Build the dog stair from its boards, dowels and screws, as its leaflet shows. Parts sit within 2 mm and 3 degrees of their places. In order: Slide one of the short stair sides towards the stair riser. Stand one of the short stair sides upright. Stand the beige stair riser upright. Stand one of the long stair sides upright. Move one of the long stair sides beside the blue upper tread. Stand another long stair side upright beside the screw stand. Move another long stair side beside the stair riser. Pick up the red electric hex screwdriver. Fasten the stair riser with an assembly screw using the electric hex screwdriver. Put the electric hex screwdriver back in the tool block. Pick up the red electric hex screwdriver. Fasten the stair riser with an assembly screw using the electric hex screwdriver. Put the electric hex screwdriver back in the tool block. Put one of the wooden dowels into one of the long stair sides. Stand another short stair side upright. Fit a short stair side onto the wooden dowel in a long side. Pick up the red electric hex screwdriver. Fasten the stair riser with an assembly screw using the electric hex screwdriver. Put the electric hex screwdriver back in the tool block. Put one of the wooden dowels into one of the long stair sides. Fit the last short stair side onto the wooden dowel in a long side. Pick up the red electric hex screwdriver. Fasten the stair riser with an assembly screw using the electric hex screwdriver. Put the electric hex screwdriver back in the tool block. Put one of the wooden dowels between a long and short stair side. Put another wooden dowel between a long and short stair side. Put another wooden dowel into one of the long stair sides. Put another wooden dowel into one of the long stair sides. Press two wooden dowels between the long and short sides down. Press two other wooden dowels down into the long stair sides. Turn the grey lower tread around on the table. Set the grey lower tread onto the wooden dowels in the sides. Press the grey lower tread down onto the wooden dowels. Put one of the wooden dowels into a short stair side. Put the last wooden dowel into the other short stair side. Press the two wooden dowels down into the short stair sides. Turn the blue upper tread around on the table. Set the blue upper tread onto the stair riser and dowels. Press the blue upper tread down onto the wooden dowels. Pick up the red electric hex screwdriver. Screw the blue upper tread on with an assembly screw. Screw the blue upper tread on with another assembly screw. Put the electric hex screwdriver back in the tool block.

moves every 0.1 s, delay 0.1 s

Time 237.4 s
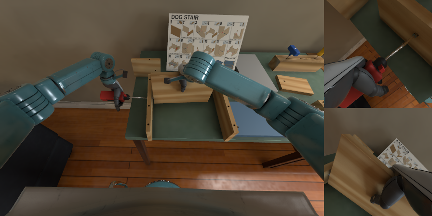C556 R526605352499600506501494600011t509523623i521548625m505549625e591573292 L452632340504566425502425434000t518476625i520461607m506469587e418567296

hold
hold
hold
hold
hold
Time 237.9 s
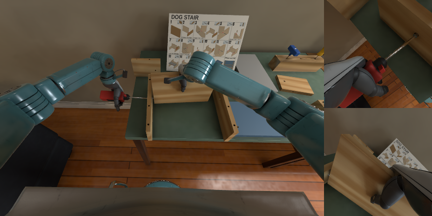C556 R526606352499600506501494600011t509523623i521548625m505549625e591573292 L452632340504566425502425434000t518476625i520461607m506469587e419567296

hold
hold
hold
hold
hold
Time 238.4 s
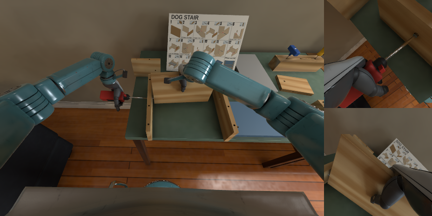C556 R526606352499600506501494600011t509523623i521548625m505549625e591573292 L452632340504566425502425434000t518476625i520461607m506469587e419567296

hold
hold
hold
hold
hold
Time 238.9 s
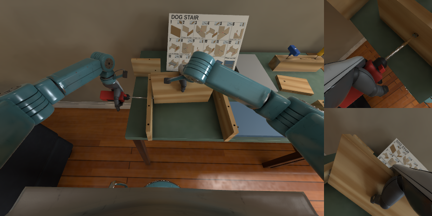C556 R526606352499600506501494600011t509523623i521548625m505549625e591573292 L452632340504566425502425434000t518476625i520461607m506469587e419567296

hold
hold
hold
hold
hold
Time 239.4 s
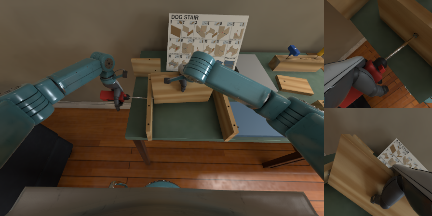C556 R526606352499600506501494600011t509523623i521548625m505549625e591573292 L452632340504566425502425434000t519476625i520461607m506469587e419567296

hold
hold
hold
hold
hold
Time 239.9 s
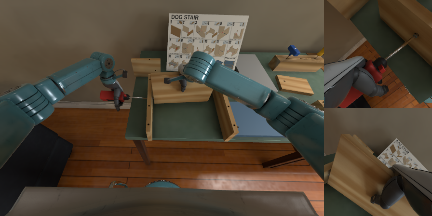C556 R526606352499600506501494600011t509523623i521548625m505549625e591573292 L452632340504566425502425434000t519476625i520461607m506469587e419567296

hold
hold
hold
hold
hold
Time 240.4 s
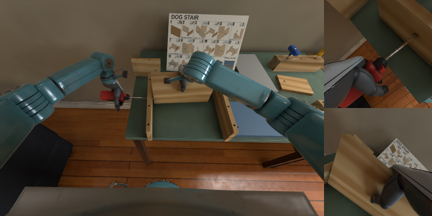C556 R526606352499600506501494600011t509523623i521548625m505549625e591573292 L452632340504566425502425434000t519476625i520461607m506469587e419567296

hold
hold
hold
hold
hold
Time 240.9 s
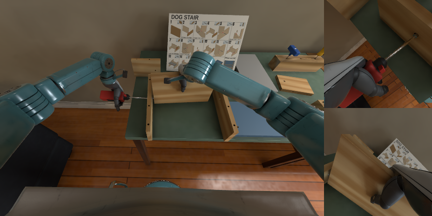C556 R526606352499600506501494600011t509523623i521548625m505549625e591573292 L452632340504566425502425434000t519476625i520461607m506469587e419567296

hold
R495500498
hold
hold
hold
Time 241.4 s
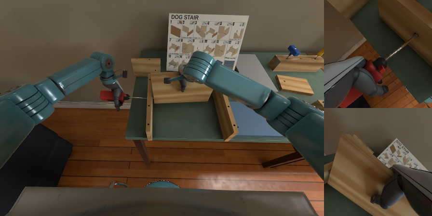C556 R526606352499600506501494600011t509523623i521548625m505549625e591573292 L452632340504566425502425434000t519476625i520461607m506469587e419567296

hold
hold
hold
hold
R496500498 L504499500
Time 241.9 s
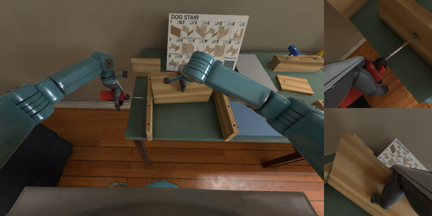C556 R526606352499600506501494600011t509523623i521548625m505549625e591573292 L452632340504566425502425434000t519476625i520461607m506469587e419567296

R497500498 L503498500
R499500498 L502499500
L501499500
R499499499
R499498499
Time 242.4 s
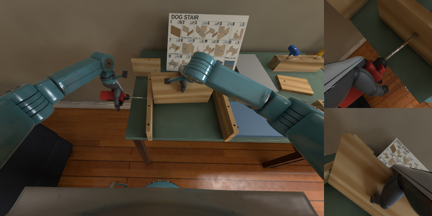C556 R526606352499600506500494600011t510523623i521548625m505549625e591573291 L452632340504566425502425434000t519476625i520461607m506469587e418566296

hold
hold
hold
L502501500505500500500
L503503499510498499500
L503504497512497499500
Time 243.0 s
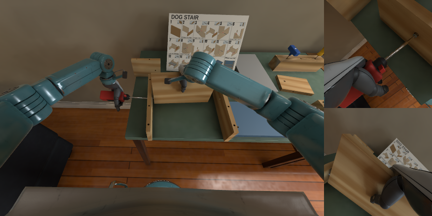C556 R526606352499600506500494600011t510523623i521548625m505549625e591573291 L452633340504569428502428431000t519476625i520461607m506469587e417567295

L504504497512497499500
L504503499512498499500
L503502502512500500500
L502501503512501501500
L502501503512501501500
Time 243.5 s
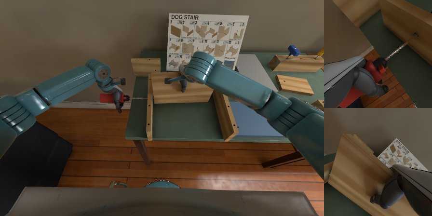C556 R526606352499600506500494600011t510523623i521548625m505549625e591573291 L453635340508584446503445416000t519476625i520461607m506469587e407569288

Rt509545479 L501501503512500501500
L501500503512500501500
L502500503513500501500
L501500503513500501500
hold
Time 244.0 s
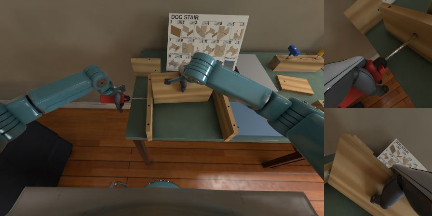C556 R526606352499600507500493600011t509523623i521548625m505550625e592573291 L453636342508592461504461408000t519476625i520461607m506469587e403570284

L501499501
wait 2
R497499499 L502499500
R495499499 L503499500502500501500
R493499499 L504499501
R493500499 L505499501
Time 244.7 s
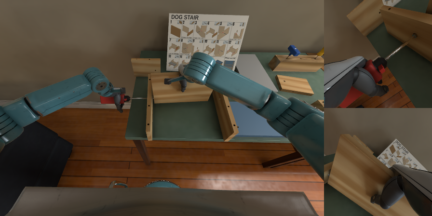C556 R526605352499600507500493600011t509523623i521548625m505550625e591573291 L453637343508593465504464407000t519476625i520461607m506469587e401571283

R493500498 L506498500
hold
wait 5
R493501497 L507498501
R492501498
R491501498 L508498501
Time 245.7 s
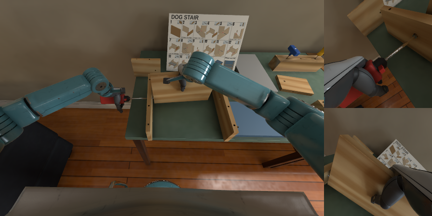C556 R525605352499600508501492600011t508523623i521548625m505550625e590573292 L453637343509593465505464407000t518476625i520461607m506469587e401571283

R490501497
L509498500
hold
L509497501
hold
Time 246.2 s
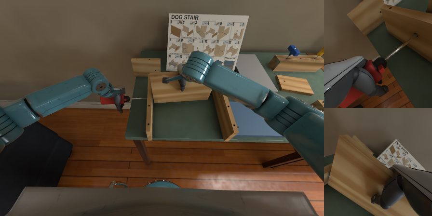C556 R525605353499600508501492600011t508523623i521548625m505550625e590573292 L453637342510593465505464407000t518476625i520461607m506469587e401571283

hold
hold
hold
hold
hold
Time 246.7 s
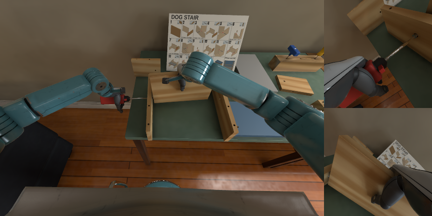C556 R525605353499600508501492600011t508523623i521548625m505550625e590573292 L453637343510593464505464407000t518476625i520460607m506469587e401571283

hold
R492502497
hold
hold
L509498501
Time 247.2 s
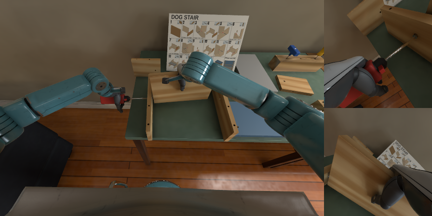C556 R525605353499600508501492600011t508523623i521548625m505550625e590573292 L453637343510593465505464407000t518475625i520460607m506469587e401571283

hold
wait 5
L510497500
hold
L509497501
hold
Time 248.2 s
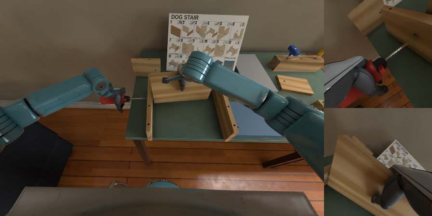C556 R525605353499600508501492600011t508523623i521548625m505550625e590573292 L453637343510593465505464407000t518475625i520460607m506469587e401571283

hold
R492503497497499501500
R491503497496499501500
R491504497495499501500
R491504497495499501500
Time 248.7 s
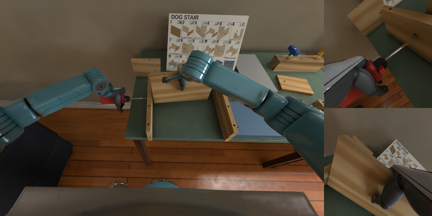C556 R525605353499600507501493600011t508524623i521548625m505550625e590573292 L453637343510593465505464407000t518475625i520460607m506469587e401571283

R492505497495499501500
R492506497495499501500
L509498501
R491505496496499501500
R491504496
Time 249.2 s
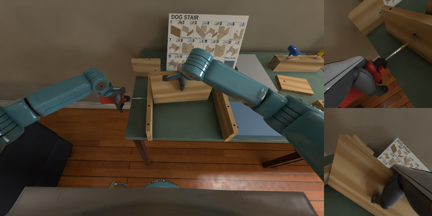C556 R525605353499600504501496600011t508523623i521549625m505550625e589573293 L453637343510593465505464407000t518475625i520460607m506469587e401571283

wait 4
L510498501
hold
hold
hold
L511498500
hold
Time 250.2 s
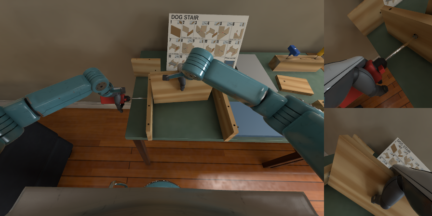C556 R525605353499600503501497600011t508523623i521549625m505550625e589573293 L453637343510593465505464407000t518475625i520460607m506469587e401571283

L510497501
L510497501
hold
hold
hold
hold
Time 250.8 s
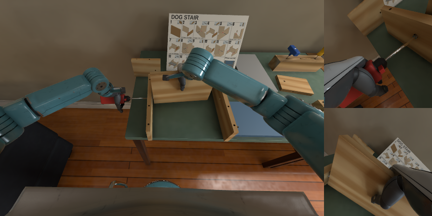C556 R525605353499600504501496600011t508523623i521549625m505550625e589573293 L453637343510593465505464407000t518475625i520460607m506469587e401571283

hold
hold
hold
hold
hold
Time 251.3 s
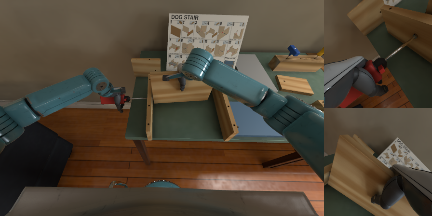C556 R525605353499600504501496600011t508524623i521549625m505550625e589573293 L453637343510593464505463407000t518475625i520460607m506469587e401571283

hold
R491504496 L510498501
R491505496
hold
R491506495496499501500
hold
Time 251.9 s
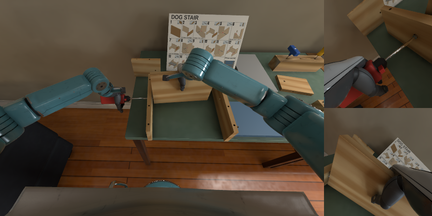C556 R525605353499600504501496600011t508523623i521549625m505550625e589573293 L453637343510593465505464407000t518475625i520460607m506469587e401571283

R491506495e495499503
hold
hold
hold
hold
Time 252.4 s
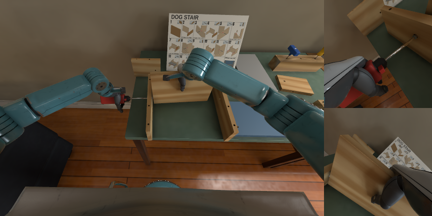C556 R525606353498600503501497600011t508523623i521549625m505550625e590572293 L453637343510593465505464407000t518475625i520460607m506469587e401571283

hold
L511498501
hold
hold
L512497501
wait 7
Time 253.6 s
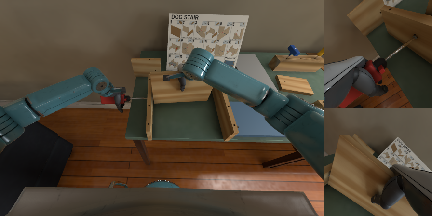C556 R525606353498600503501497600011t508524623i521549625m505550625e590572293 L454637343510593465505464407000t518475625i520460607m506469587e402571283

hold
hold
hold
hold
hold
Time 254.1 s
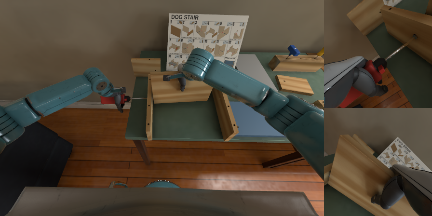C556 R525606353498600503501497600011t508524623i521549625m505550625e590572293 L454637343511593464505463407000t518475625i520460607m506469587e402571283

hold
R490505496496499500500 L511498501
hold
hold
R490506495
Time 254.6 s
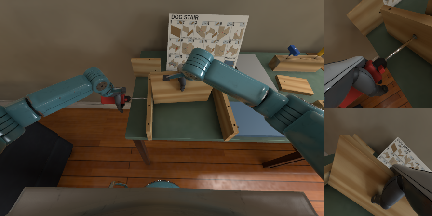C556 R525606353498600503501497600011t508524623i521549625m505550625e590572293 L454637343510593464505463407000t518475625i520460607m506469587e402571283

hold
hold
R490507495
hold
R490507495495499500500
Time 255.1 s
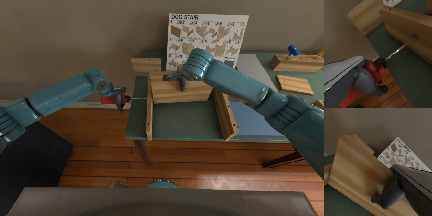C556 R525606353498600503501497600011t508524623i521549625m505550625e590572293 L454637343510593464505463407000t518475625i520460607m506469587e402571283

hold
hold
hold
hold
hold
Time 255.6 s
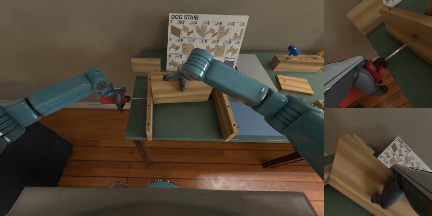C556 R525606353498600503501497600011t508524623i521549625m505550625e589572293 L454637343510593464505463407000t518475625i520460607m506469587e402571283

hold
L511497501
hold
L511498501
R492506496 L512498502
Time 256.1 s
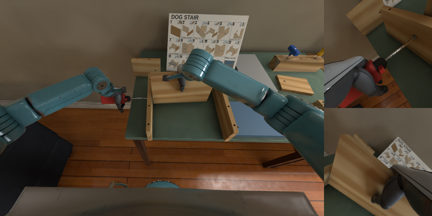C556 R525606353498600503501497600011t508524623i521549625m505550625e589573293 L454637343510593464505463407000t518475625i520460607m506469587e402571283

hold
hold
hold
hold
hold
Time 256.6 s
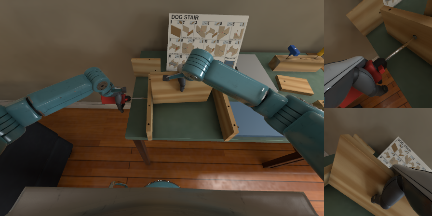C556 R525606353498600503501497600011t508524623i521549625m505550625e590573293 L454637343511593464505463407000t518475625i520460607m506469587e402571283

hold
hold
hold
hold
hold
